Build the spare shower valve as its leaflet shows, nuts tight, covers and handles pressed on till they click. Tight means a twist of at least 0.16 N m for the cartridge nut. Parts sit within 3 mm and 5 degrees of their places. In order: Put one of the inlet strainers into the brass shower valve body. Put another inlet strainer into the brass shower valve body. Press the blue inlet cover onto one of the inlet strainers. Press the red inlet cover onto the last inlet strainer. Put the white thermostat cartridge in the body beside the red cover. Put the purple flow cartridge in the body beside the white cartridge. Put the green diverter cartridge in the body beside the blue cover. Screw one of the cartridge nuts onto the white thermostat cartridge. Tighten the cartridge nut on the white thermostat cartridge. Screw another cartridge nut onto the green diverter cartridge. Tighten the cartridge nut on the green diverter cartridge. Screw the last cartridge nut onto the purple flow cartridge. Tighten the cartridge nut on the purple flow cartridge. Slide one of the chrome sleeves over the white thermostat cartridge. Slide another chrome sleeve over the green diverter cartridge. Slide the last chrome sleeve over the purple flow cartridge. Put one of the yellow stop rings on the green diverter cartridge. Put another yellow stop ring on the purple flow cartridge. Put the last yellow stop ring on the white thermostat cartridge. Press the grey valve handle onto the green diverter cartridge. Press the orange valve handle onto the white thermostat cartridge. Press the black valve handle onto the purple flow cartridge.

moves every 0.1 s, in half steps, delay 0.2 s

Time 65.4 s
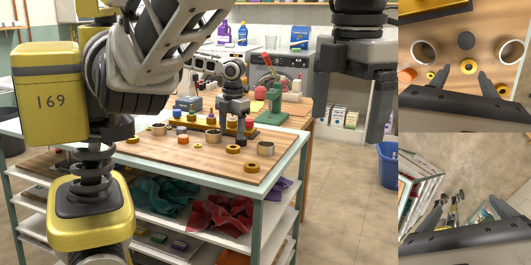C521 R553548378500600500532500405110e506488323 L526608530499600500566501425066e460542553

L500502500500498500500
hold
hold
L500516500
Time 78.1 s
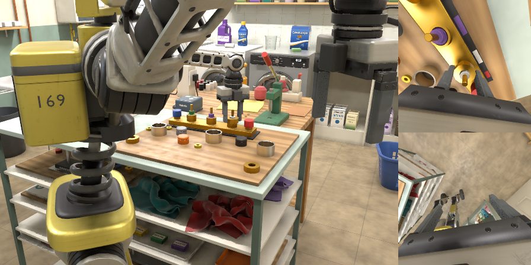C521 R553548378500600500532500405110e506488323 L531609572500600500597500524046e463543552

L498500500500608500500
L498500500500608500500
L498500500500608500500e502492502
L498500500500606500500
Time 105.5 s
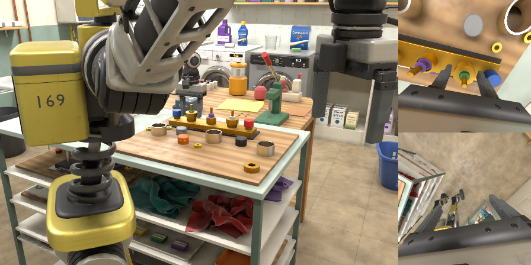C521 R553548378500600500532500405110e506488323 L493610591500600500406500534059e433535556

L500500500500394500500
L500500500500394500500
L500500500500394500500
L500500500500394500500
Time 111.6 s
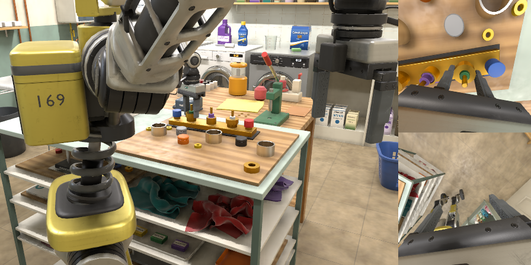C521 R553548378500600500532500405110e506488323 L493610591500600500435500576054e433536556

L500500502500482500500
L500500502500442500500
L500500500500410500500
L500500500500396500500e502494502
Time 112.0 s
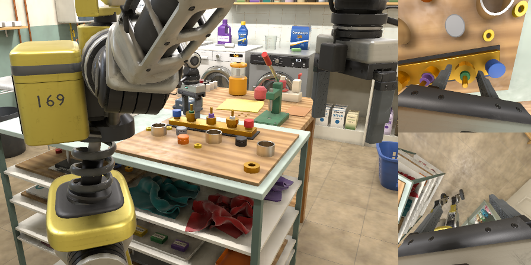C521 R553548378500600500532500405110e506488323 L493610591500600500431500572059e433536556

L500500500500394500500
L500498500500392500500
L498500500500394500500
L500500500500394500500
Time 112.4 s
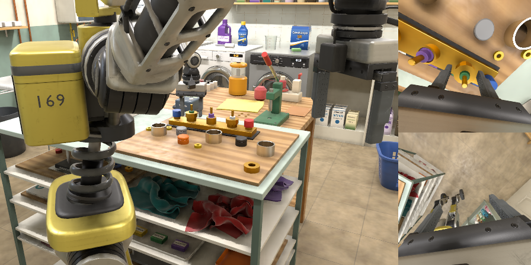C521 R552548378500600500532500405110e506488323 L493610591500600500400500510059e433535556

L500500500500394500500
L500500500500394500500
L500500500500394500500
L500500500500392500500
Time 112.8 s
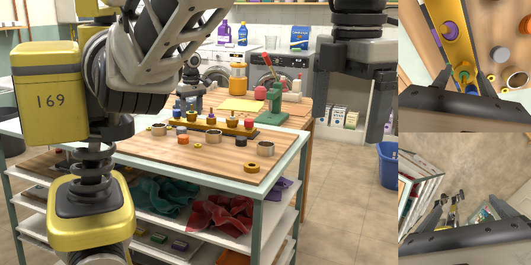C521 R552548378500600500532500405110e506488323 L493610591500600500417500444059e433536556

L500500500500392500500
L500500500500394500500
L500500500500394500500e502492502
L500500500500394500500
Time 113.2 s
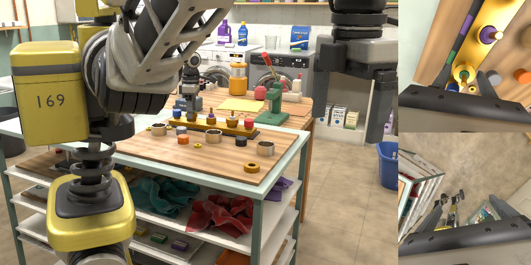C521 R553548378500600500532500405110e506488323 L493610591500600500491500400059e433536556

L500498500500394498500
L500502500500394500500
L500500500500394500500
L500500500500394500500
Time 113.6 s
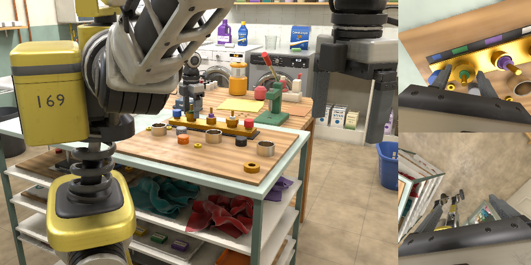C521 R553548378500600500532500405110e506488323 L493610591500600500564500423059e433535556

L500500500500394500500
L500500500500392500500
L500500500500392500500
L500500500500394500500
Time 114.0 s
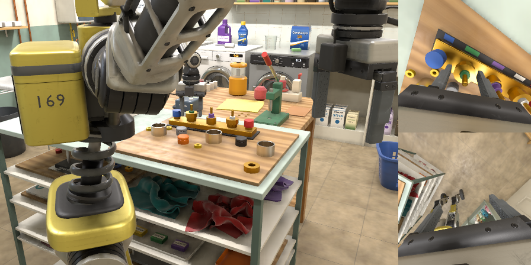C521 R552548378500600500532500405110e506488323 L493610591500600500600500490059e433535556

L500500500500410498500
L500500500500450498500
hold
hold
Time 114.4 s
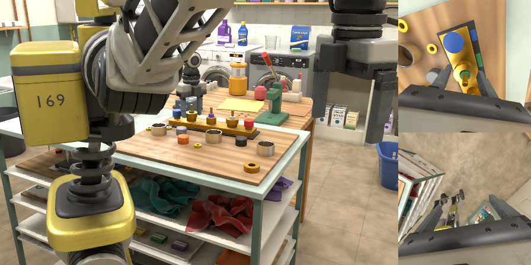C521 R553548378500600500532500405110e506488323 L493610591500600500580500561059e433536556

L500500500500500500460
L500500500500500500460
L500500500500500500460
L500500500500500500490
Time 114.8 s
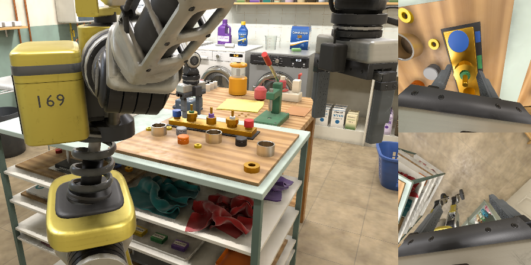C521 R553548378500600500532500405110e506488323 L493610591500600500575500566048e433536556

L500500500500504502490
L500500500500538500490
L500500500500582500500
L500500500500606500500
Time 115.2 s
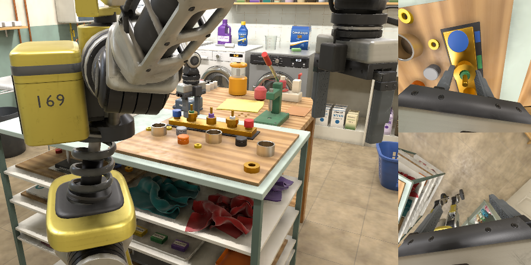C521 R552548378500600500532500405110e506488323 L493610591500600500578500563046e433536556

L500500500500612500500e502494502
L500500500500612500500
L500500500500612500500
L500500500500614500500
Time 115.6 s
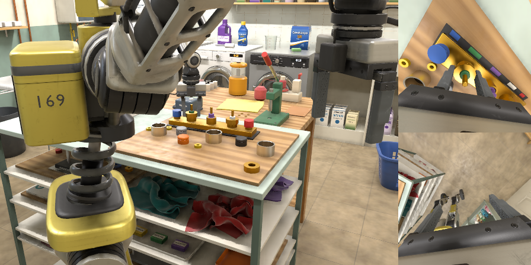C521 R552548378500600500532500405110e506488323 L493610591500600500600500491046e433535556

L500500500500614500500
L500500500500612500500
L500500500500612500500
L500500500500614500500
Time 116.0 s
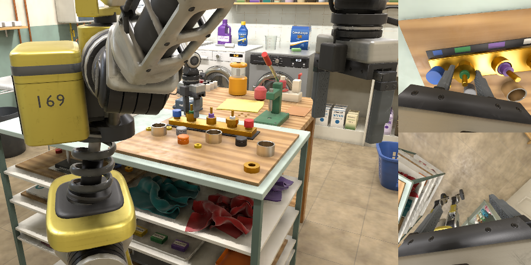C521 R552548378500600500532500405110e506488323 L493610591500600500561500421046e433535556

L500500500500614500500
L500500500500612500500
L500500500500612500500
L500500500500614500500e502492502
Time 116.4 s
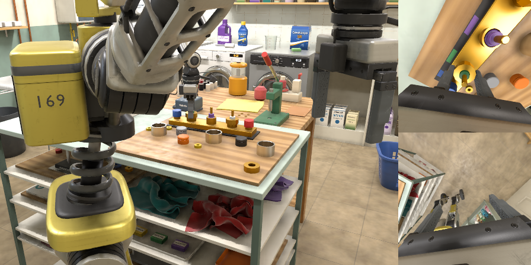C521 R553548378500600500532500405110e506488323 L493610591500600500482500402046e433536556

L500500498500614500500
L500500498500612500500
L500500498500612500500
L500500498500614500500
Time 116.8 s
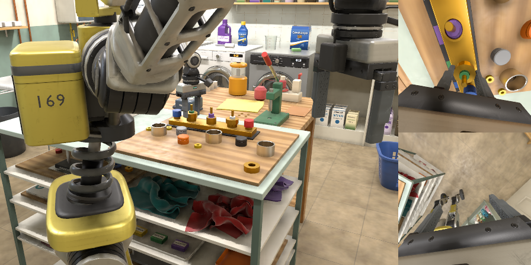C521 R553548378500600500532500405110e506488323 L493610591500600500421500438046e433535556

L500500498500614500500
L500500498500614500500
L500500498500610500500
L500500498500576500500
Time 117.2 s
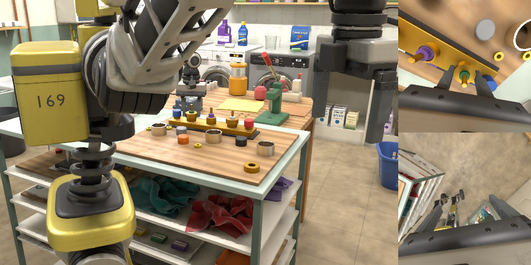C521 R553548378500600500532500405110e506488323 L493610591500600500404500527046e433535556

L500500498500532500500
hold
hold
L500500498500498500515
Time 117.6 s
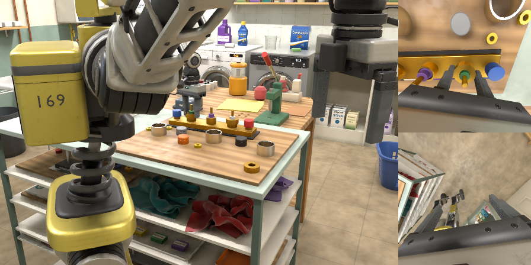C521 R553548378500600500532500405110e506488323 L493610591500600500425500566046e433536556

L500500498500498500513
hold
hold
L498500502500498500500
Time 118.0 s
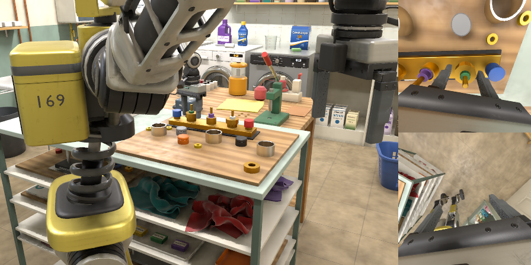C521 R553548378500600500532500405110e506488323 L493610591500600500424500565059e433536556

L498500502500466500500
L500500500500422500500
L500500500500398500500
L500500500500394500500
L500500500500394500500
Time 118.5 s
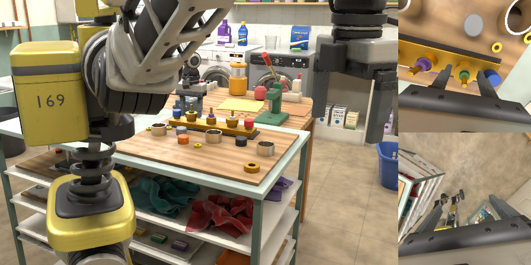C521 R552548378500600500532500405110e506488323 L493610591500600500406500534059e433536556

L500500500500394500500e502492502
L500500500500394500500
L500498500500394500500
L500500500500394500500
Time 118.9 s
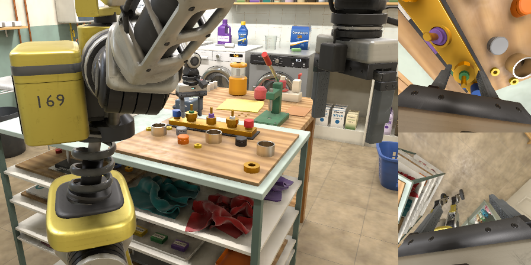C521 R553548378500600500532500405110e506488323 L493610591500600500409500458059e433536556

L500500500500394500500
L500502500500394500500
L500500500500392500500
L500500500500392500500
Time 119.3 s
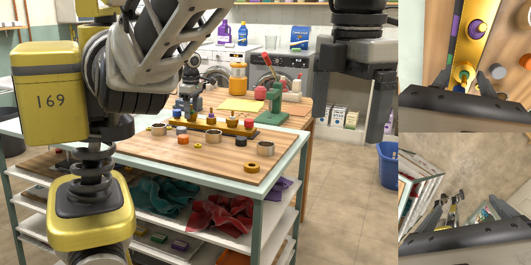C521 R553548378500600500532500405110e506488323 L493610591500600500466500406059e433535556

L500500500500394500500
L500500500500394500500
L500500500500394500500
L500500500500394500500
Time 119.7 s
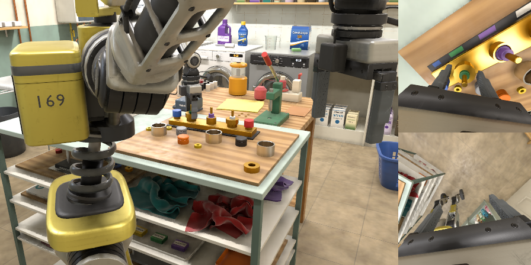C521 R553548378500600500532500405110e506488323 L493610591500600500543500409059e433536556

L500500500500394500500
L500500500500394500500e502494502
L500500500500394500500
L500498500500394500500
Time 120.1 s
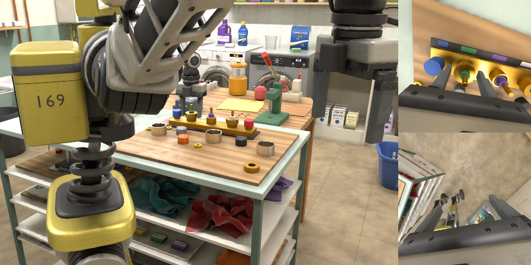C521 R553548378500600500532500405110e506488323 L493610591500600500594500466059e433536556

L500502500500392500500
L500500500500392500500
L500500500500396500500
L500500500500430500500
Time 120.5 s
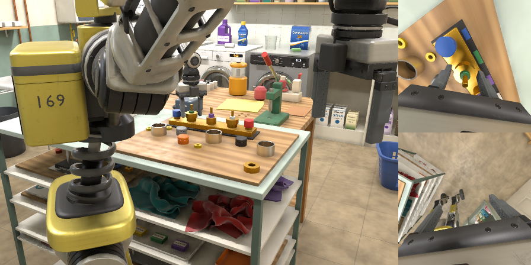C521 R552548378500600500532500405110e506488323 L493610591500600500590500543059e433535556

L500500500500472500500
hold
L500500500500500500500
L500500500500500500480
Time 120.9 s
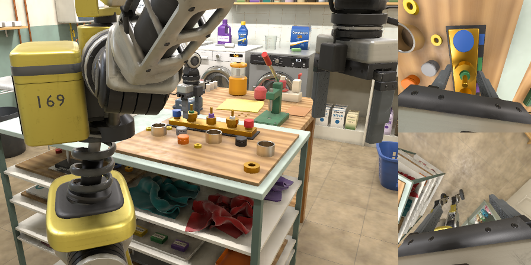C521 R553548378500600500532500405110e506488323 L493610591500600500566500576059e433536556

hold
hold
hold
L500500500500504500500
L500500500500536500492
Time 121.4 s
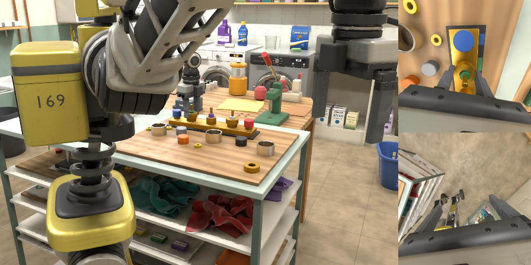C521 R553548378500600500532500405110e506488323 L493610591500600500565500576046e433536556

L500500500500580500500
L500500500500606500500
L500500500500612500500
L500500500500612498500
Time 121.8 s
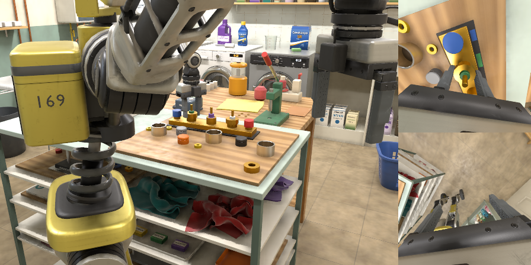C521 R553548378500600500532500405110e506488323 L493610591500600500589500546046e433536556

L500500500500610498500e500494502
L500500500500610500500
L500500500500612500500
L500500500500612500500
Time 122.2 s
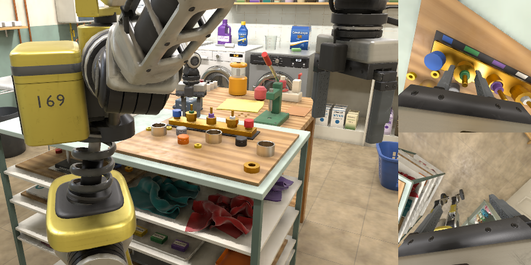C521 R553548378500600500532500405110e506488323 L493610591500600500594500466046e433536556

L500500500500612500500
L500500500500612500500
L500500500500612500500
L500500500500612500500
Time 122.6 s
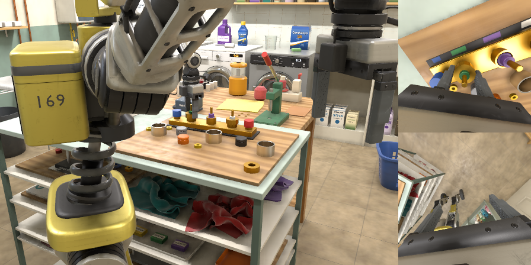C521 R553548378500600500532500405110e506488323 L493610591500600500539500408046e433536556

L500500500500612500500
L500500500500612500500
L500500500500612500500e502494502
L500500500500612500500
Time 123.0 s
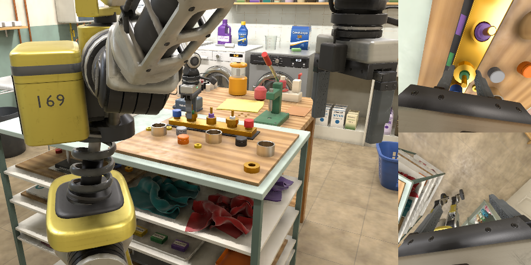C521 R553548378500600500532500405110e506488323 L493610591500600500459500409046e433536556

L500500500500610500500
L500500500500596500500
L500500498500578500500
L500500498500560500500
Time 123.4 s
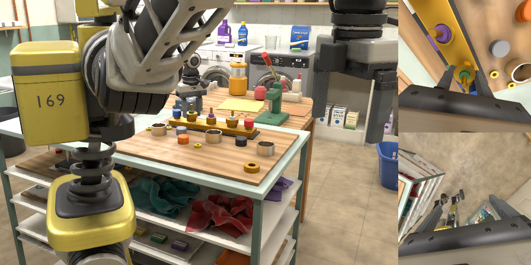C521 R553548378500600500532500405110e506488323 L493610591500600500406500467046e433535556

L500500498500550500500
L500500500500540500500
L500500500500532500500
L500500500500522500500
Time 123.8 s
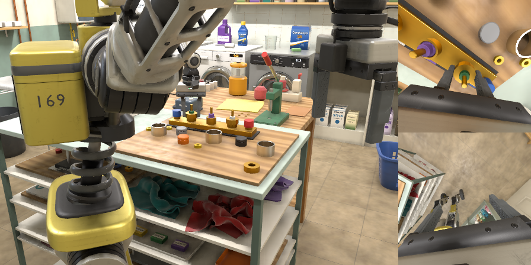C521 R553548378500600500532500405110e506488323 L493610591500600500400500505046e433536556

hold
hold
L500500498500504500517
hold
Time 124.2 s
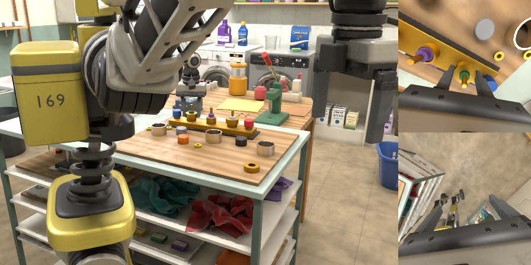C521 R553548378500600500532500405110e506488323 L493610591500600500402500519047e433536556

L500500500500504500500
hold
hold
L500482500
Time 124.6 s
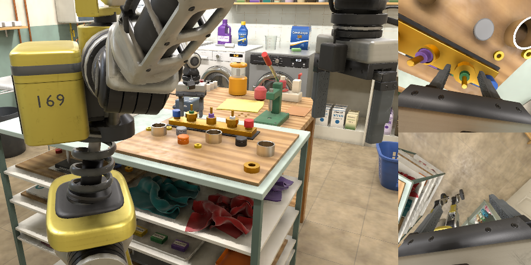C521 R552548378500600500532500405110e506488323 L493610591500600500402500520064e433536556

L500458500
L504434492500494500500
L510420478500486500500
L524438448500468500500
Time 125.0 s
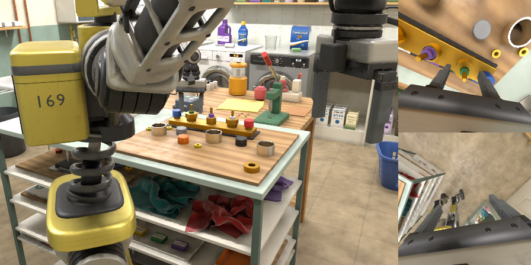C521 R553548378500600500532500405110e506488323 L493604591500600500402500520064e432535556

L538470418500452500500
L545496400498442500500
L547506398498436500500
L547510398498432502500e530500506
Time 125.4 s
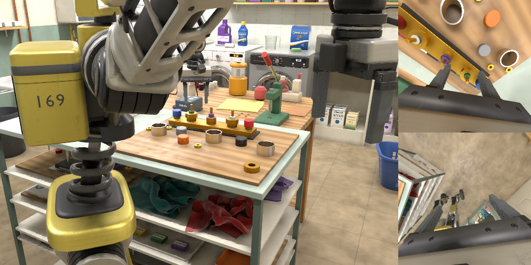C521 R552548378500600500532500405110e506488323 L499594578500600501400501494064e430533556

L547512398498430502500e540502504
L547514398500428500500e544510502
L545518398500426500500
L545518400498426500500
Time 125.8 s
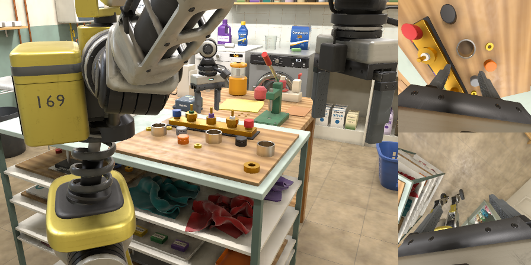C521 R552548378500600500532500405110e506488323 L509596556500600500415500447064e436533556

L545520400498426500500
L547520400500426500500
L545522400500426500500
L545524400500428500500e578522480
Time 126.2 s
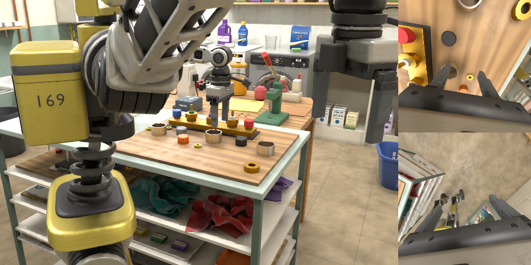C521 R553548378500600500532500405110e506488323 L519600534500600500455500411064e448537556

L545524402500430498500e580522474
L545524402500432498500e578526468
L543528404498436500500e578530460
L540528414498444500500
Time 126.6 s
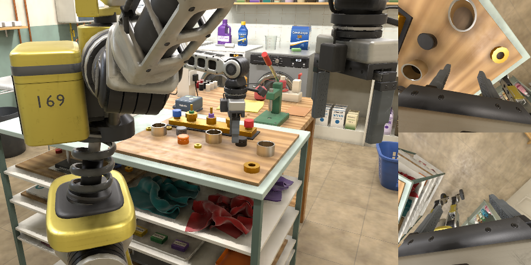C521 R552548378500600500532500405110e506488323 L528605513500600501506501400064e465543551

L534526428500454500500
L526522446500468498500
L518520464500478498500
L508514482500488500500
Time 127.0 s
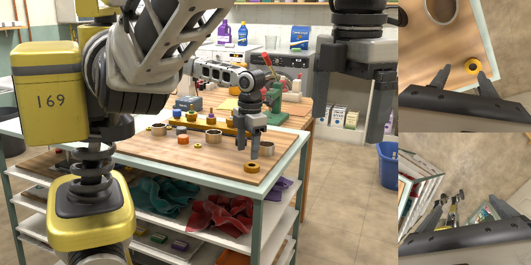C521 R553548378500600500532500405110e506488323 L536611495499600500542500409064e480549542

hold
hold
L500516502
L502530502
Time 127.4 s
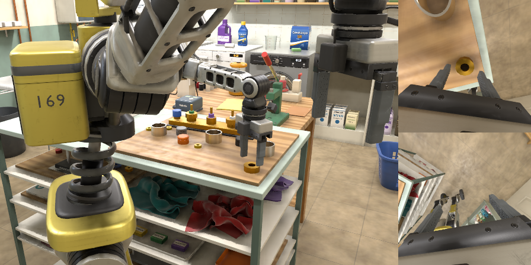C521 R553548378500600500532500405110e506488323 L538613492500600500549501413064e484551539

L502534502
L502528500
L500516500
L498506500
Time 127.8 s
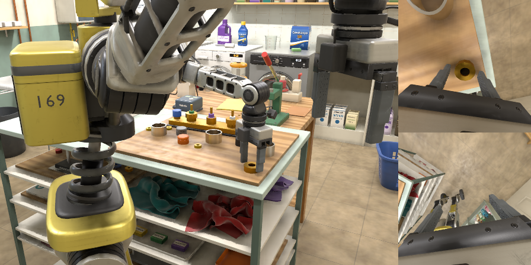C521 R553548378500600500532500405110e506488323 L538619492500600500549500413064e484553538

hold
hold
L500500500498500500460
L500500500498500500460
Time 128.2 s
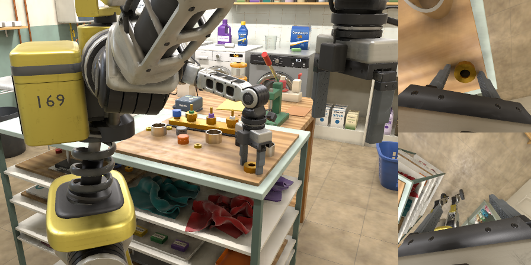C521 R553548378500600500532500405110e506488323 L538620492500600500549500413064e483554538

L500500500500500500460
L500500500500500500490
L500498502500498500490
L496486514500488500490
L492470530500476500500
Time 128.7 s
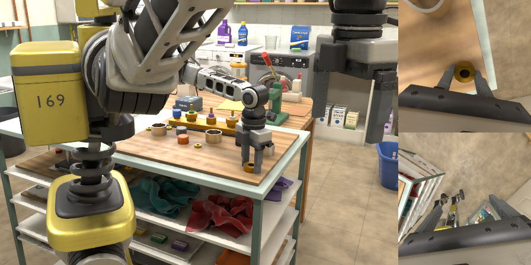C521 R553548378500600500532500405110e506488323 L538620492500600500549500413046e483554538

L484460558500460500500
L476458582500444500500e446472542
L473458596500430500500e436468544
L471458600500424500500e436470538
